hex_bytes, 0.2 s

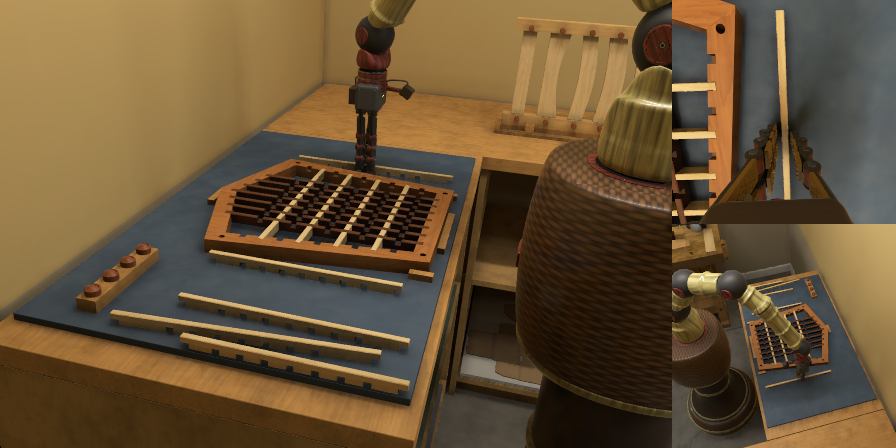R 92 494 1407, 0 100 0, 27 0 96, 18. Base. Camera 537, 2 42 91, 100 -4 0

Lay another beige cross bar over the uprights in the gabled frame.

800800800800800800FE6800800800
